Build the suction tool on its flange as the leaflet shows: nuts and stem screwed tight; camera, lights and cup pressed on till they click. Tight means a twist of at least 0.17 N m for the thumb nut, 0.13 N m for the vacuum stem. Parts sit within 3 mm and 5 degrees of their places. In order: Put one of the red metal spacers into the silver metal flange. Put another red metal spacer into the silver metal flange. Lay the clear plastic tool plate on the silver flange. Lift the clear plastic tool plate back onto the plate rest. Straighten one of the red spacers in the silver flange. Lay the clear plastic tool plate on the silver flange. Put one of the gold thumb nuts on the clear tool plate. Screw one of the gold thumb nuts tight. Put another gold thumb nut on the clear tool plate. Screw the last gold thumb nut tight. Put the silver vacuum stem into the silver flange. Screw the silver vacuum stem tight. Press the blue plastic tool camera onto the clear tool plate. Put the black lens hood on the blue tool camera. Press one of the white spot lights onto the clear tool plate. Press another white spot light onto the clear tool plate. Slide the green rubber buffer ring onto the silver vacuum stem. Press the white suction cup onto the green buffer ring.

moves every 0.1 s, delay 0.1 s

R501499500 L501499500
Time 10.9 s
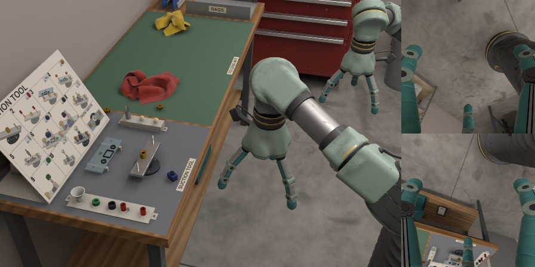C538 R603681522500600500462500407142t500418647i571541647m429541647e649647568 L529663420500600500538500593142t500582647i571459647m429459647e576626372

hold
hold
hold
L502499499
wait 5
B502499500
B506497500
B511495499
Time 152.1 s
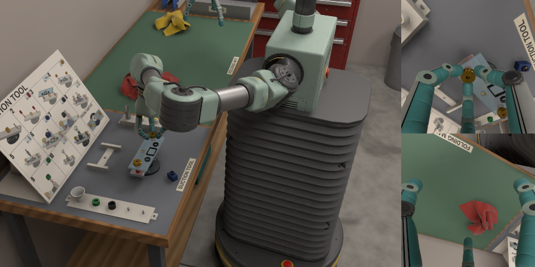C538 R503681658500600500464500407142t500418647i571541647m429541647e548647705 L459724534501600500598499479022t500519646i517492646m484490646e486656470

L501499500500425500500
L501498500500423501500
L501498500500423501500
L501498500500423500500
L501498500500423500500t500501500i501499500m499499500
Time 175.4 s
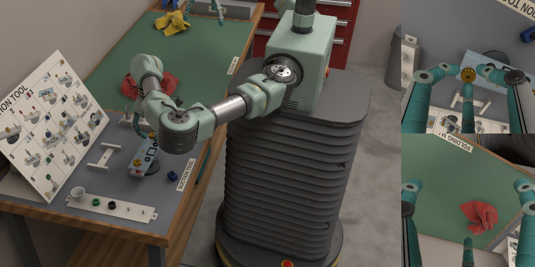C538 R503681658500600500464500407142t500418647i571541647m429541647e547647705 L459725534500600500560500420030t500523647i520488647m480489647e484670469

L501499500500503500500t500495500i497502500m504502500
L501498500500510500500i496503500
L502498500500530500500t500494500m505503500
L501498500500552500500t500500499i496503500m504503500
L501499500500568500500t500497499i498501499m503501499
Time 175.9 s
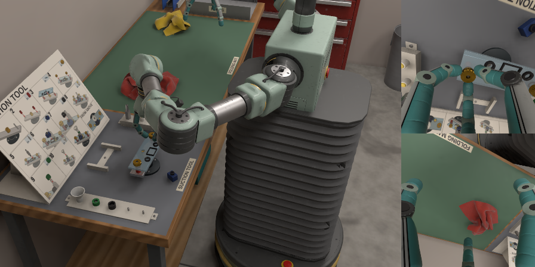C538 R503681658500600500464500407142t500418647i571541647m429541647e547647705 L459725534500600500536500407022t500519647i517490647m483491647e484670469

L501499500500575500500t500493497i492505496m509504496e500491501
L501499500500577500500t500487495i487509492m513506492
L501499500500577500500t500486493i484511490m515508490
L501499500500577500500t500487494m515508491
L501498500500577500500i485512491
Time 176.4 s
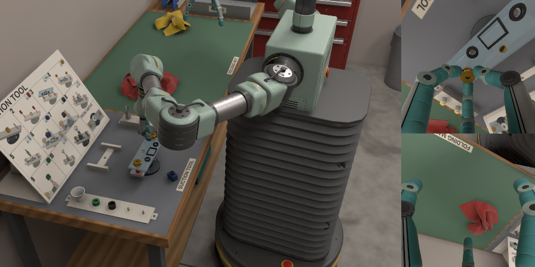C538 R503681658500600500464500407142t500418647i571541647m429541647e547647705 L459725534500600500442500419019t500517646i515490646m486491646e485667468

L501498500500577500500m514509492e500491502
L501498500500577500500
L501498500501577500500
L501498500501577500500
L501498500501577500500
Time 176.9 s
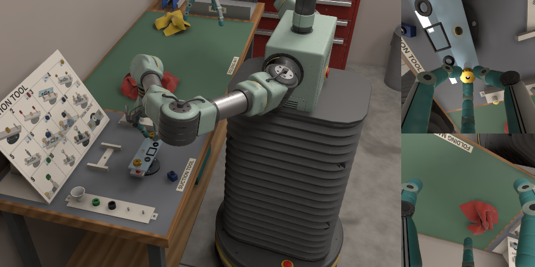C538 R503681658500600500464500407142t500418647i571541647m429541647e548647705 L459725534500600500404500527019t500517646i515490646m486491646e485664468

L501498500500577501500e500491502
L501498500500577501500
L501498500500577500500i487513491
L500498500500577500500
L500498500500578500500
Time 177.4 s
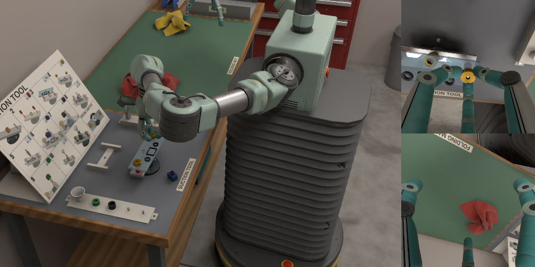C538 R503681658500600500464500407142t500418647i571541647m429541647e547647705 L459725534500600500482500598019t500517646i515490646m485492646e486661469

L500498500500578500500e499491504
L500498500500577500500m516507491
L500498501500577500500
L501498501500577500500
L501498501500577501500
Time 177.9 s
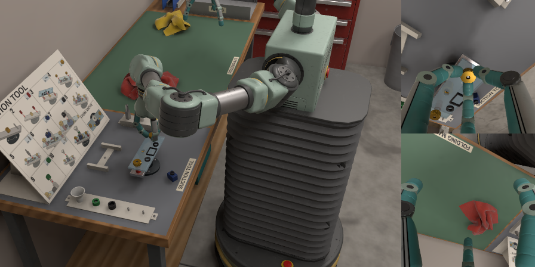C538 R503681658500600500464500407142t500418647i571541647m429541647e547647705 L459725534501600500573499568019t500517646i515491646m486491646e486658469

L501498501500577501500e500491503
L501498501500577500500
L501498500500574500500
L501498500500553500500
L500498500500529500500
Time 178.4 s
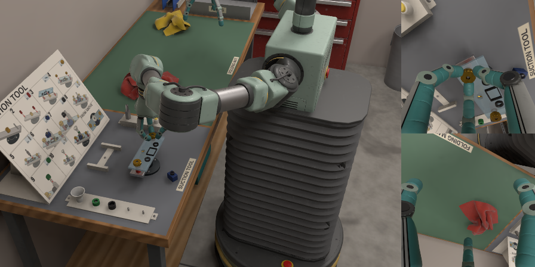C538 R503681658500600500464500407142t500418647i571541647m429541647e548647705 L459725534500600500592500460018t500517646i515492645m484493646e486655470

hold
Li488512493m518504492
hold
hold
L500498501500496501500t500493497i494507496m509502496
L500498501500490501500t500500499i500500499m499500500
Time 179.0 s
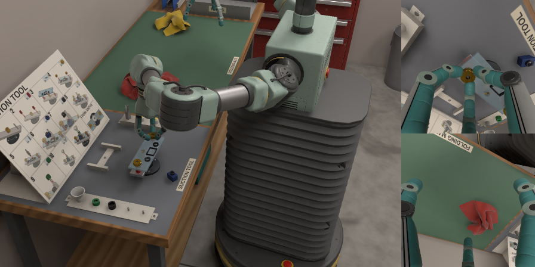C538 R503681658500600500464500407142t500418647i571541647m429541647e547647705 L459725534501600500588499453019t500518647i515491646m484494646e486655470

L501498501500472500500t500501500i501499500m498499500
L501498500500453500500t500502500i502498500m498498500
L501498500500438500500t500502500i503498500m498498500e499503499
L501498500500432500500
L502499500500431500500i501500500
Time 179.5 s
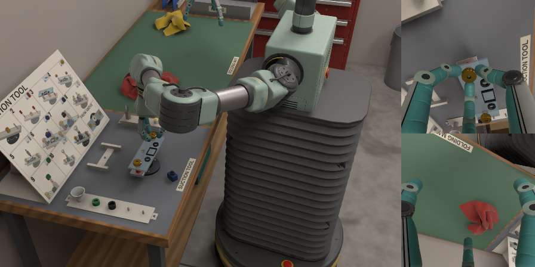C538 R503681658500600500464500407142t500418647i571541647m429541647e547647705 L458725534500600500599500514026t500521647i518489646m481492646e486656470

L502499500500431500500t500501500m499499500
L501498500500431500500t500501500i501500501m499498500
L501498500500432500500m499497500
L501498500500432500500t500501500e499503500
L502499500500432500500
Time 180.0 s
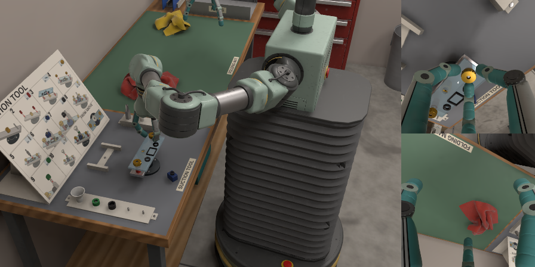C538 R503681658500600500464500407142t500418647i571541647m429541647e547647705 L458725534501600500551499586029t500522647i519489647m480490646e486659469

L502499500500431500500i501500500m500499500
L501499500500431500500
L501499500499431500500
L501499500499435500500
L501499500499453500500
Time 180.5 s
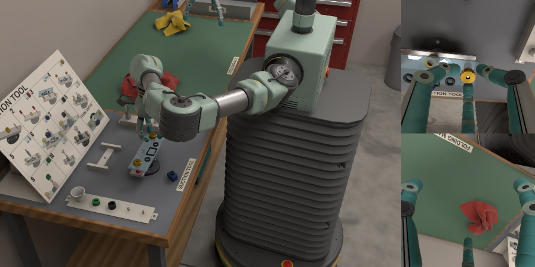C538 R503681658500600500464500407142t500418647i571541647m429541647e548647705 L459725534500600500447500585030t500523647i520489647m480489646e485661469

hold
L501498500500491501500
hold
hold
hold
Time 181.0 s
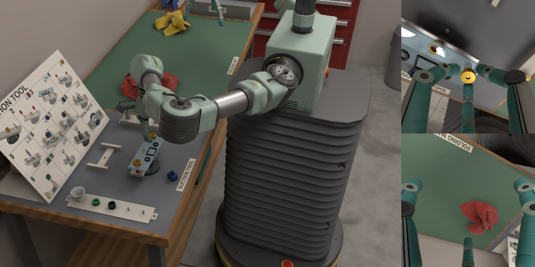C538 R503681658500600500464500407142t500418647i571541647m429541647e548647705 L459725534500600500429500571030t500523647i520489647m480489646e486662468

L501499501500503500500t500494500i495502500m504502500
L501499501500509500500
L501499500500529500500t500494500i495502500m504502500
L501499500500549500500t500496500i498501500m504502500
L501499500500564500500t500497498i496503498m503502498e500491502
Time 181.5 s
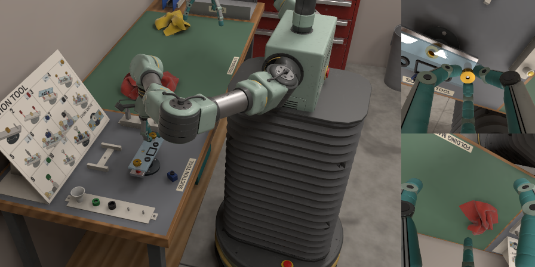C538 R503681658500600500464500407142t500418647i571541647m429541647e547647705 L459725534500600500443500582022t500518647i516490647m483490647e485662469

L502499500500570500500t500493496i492506495m509505495
L502499500500571500500t500489494i487508493m514506493
L501498500500572500500t500488494i486509492m516505492
L501498500500572500500t500488494i486512491m518502492
L501498499500572500500i489515491m520500492
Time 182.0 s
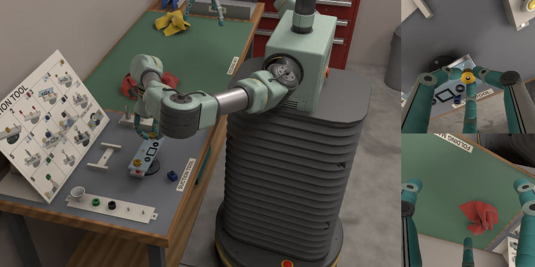C538 R503681658500600500464500407142t500418647i571541647m429541647e548647705 L459725534500600500548500588019t500516646i511487646m481497645e486659469

L501498499500573500500i491517492m521498492
L502498499500573500500i493518493m521498492e500491503
L501498499500573500500
L500499500500569500500t500487494i491518492m519495493
L500499501500549500500
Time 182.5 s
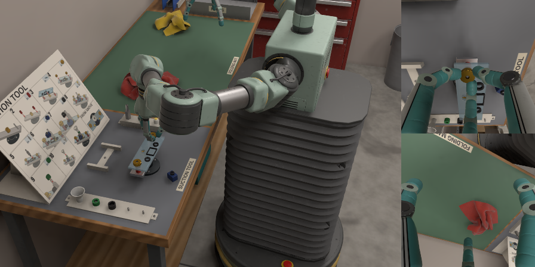C538 R503681658500600500464500407142t500418647i571541647m429541647e547647705 L459725533500600500599500514018t500516646i512486646m484498645e486656469

L500499501500527500500i493522491m519492494
hold
hold
hold
hold
